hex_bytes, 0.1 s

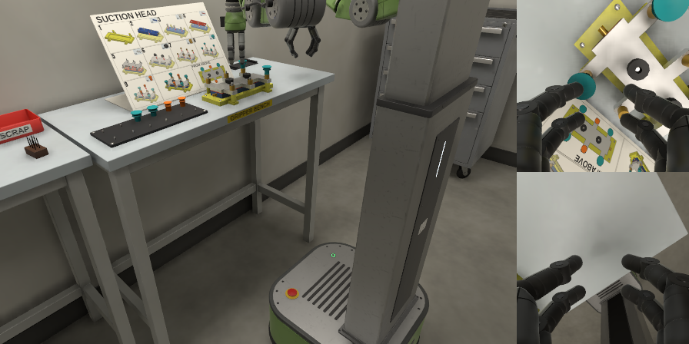R 154 303 1372, 0 100 0, 98 0 18, 40, tips 19 -28 147, 18 28 147, -18 28 146, -18 -28 147. L -80 296 1276, 0 100 0, 2 0 -100, 41, tips 18 29 147, 18 -28 147, -18 -28 147, -18 28 147. Base. Camera 1258, -1 51 86, 100 2 0

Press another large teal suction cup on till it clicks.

800800800800800800AE980080080080080080080080080080080080080480482A800800800ADB800800800800800800800800800800800800800800800
